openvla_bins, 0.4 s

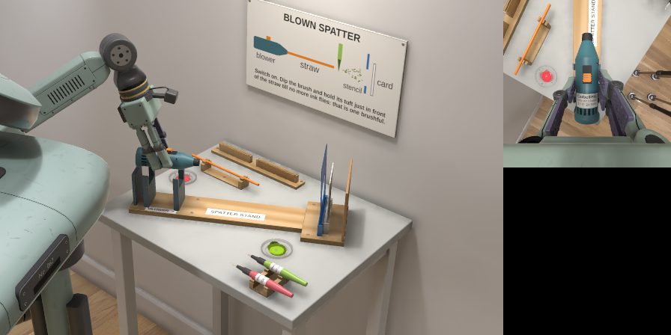R -191 -26 1670, 32 85 43, -16 49 -86, 37. Base. Camera 956, 2 -86 -50

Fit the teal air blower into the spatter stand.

128 129 130 127 129 130 60 128 128 128
